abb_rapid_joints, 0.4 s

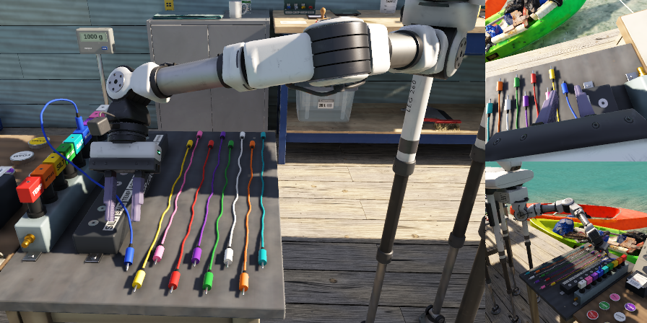R joints -33 100 108 79 -70 -91 64, 885 86 79, 20 57 -80, 94 -34 -1, 32. Torso joints 627. Base. Camera 862 699 479, -26 -85 -46, -95 30 -1
MoveAbsJ [-33.2,100.2,107.6,78.6,-70.0,-91.2,63.9], vmax, fine, tool0;
g_MoveTo 32.5;
Set_torso [627.4];
Set_base [0.0,0.0,0.0];

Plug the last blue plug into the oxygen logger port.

MoveAbsJ [-33.3,99.6,107.9,78.7,-69.2,-90.6,63.4], vmax, fine, tool0;
Set_base [-0.3,-0.1,0.0];
